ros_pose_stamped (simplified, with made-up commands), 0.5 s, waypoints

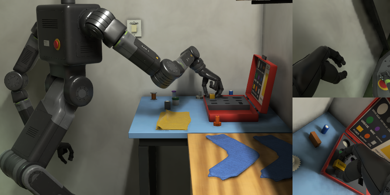R 586 -290 843, -2 -3 -100, 74 -67 1, 26, tips 14 27 124, 24 68 125, 6 68 125, -10 43 56, -22 42 51. L 72 254 488, 28 5 -96, -95 -16 -28, 16, tips 15 -31 124, 23 -62 125, 7 -63 125, -10 -40 66, -21 -39 59. Base. Camera -880 -1613 1274, 61 76 -22, 78 -63 -2
right_pose: {position: {x: 0.5862, y: -0.2898, z: 0.8429}, orientation: {x: 0.915, y: 0.403, z: -0.012, w: 0.008}}
right_gripper: {position: 0.0260}
right_thumb: {thumb_x: 0.0141, thumb_y: 0.0268, thumb_z: 0.1242}
right_index: {index_x: 0.0237, index_y: 0.0677, index_z: 0.1252}
right_middle: {middle_x: 0.0059, middle_y: 0.0678, middle_z: 0.1255}
right_ring: {ring_x: -0.0101, ring_y: 0.0427, ring_z: 0.0559}
right_little: {little_x: -0.0221, little_y: 0.0416, little_z: 0.0507}
left_pose: {position: {x: 0.0717, y: 0.2542, z: 0.4875}, orientation: {x: -0.757, y: 0.637, z: -0.091, w: 0.108}}
left_gripper: {position: 0.0163}
left_thumb: {thumb_x: 0.0149, thumb_y: -0.0313, thumb_z: 0.1241}
left_index: {index_x: 0.0234, index_y: -0.0623, index_z: 0.1254}
left_middle: {middle_x: 0.0065, middle_y: -0.0628, middle_z: 0.1254}
left_ring: {ring_x: -0.0098, ring_y: -0.0401, ring_z: 0.0657}
left_little: {little_x: -0.0211, little_y: -0.0390, little_z: 0.0595}
base: {forward: 0.0000, left: 0.0000, turn_left: 0.000}

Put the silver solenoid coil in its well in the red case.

right_pose: {position: {x: 0.5750, y: -0.2696, z: 0.8834}, orientation: {x: 0.902, y: 0.431, z: -0.012, w: 0.009}}
right_gripper: {position: 0.0373}
right_thumb: {thumb_x: 0.0151, thumb_y: 0.0204, thumb_z: 0.1242}
right_index: {index_x: 0.0237, index_y: 0.0730, index_z: 0.1252}
right_middle: {middle_x: 0.0059, middle_y: 0.0728, middle_z: 0.1255}
right_ring: {ring_x: -0.0100, ring_y: 0.0407, ring_z: 0.0639}
right_little: {little_x: -0.0213, little_y: 0.0397, little_z: 0.0573}
left_pose: {position: {x: 0.0715, y: 0.2543, z: 0.4875}, orientation: {x: -0.757, y: 0.637, z: -0.091, w: 0.109}}
left_gripper: {position: 0.0167}
left_thumb: {thumb_x: 0.0154, thumb_y: -0.0312, thumb_z: 0.1249}
left_index: {index_x: 0.0234, index_y: -0.0624, index_z: 0.1246}
left_middle: {middle_x: 0.0065, middle_y: -0.0634, middle_z: 0.1258}
left_ring: {ring_x: -0.0098, ring_y: -0.0401, ring_z: 0.0655}
left_little: {little_x: -0.0216, little_y: -0.0389, little_z: 0.0595}
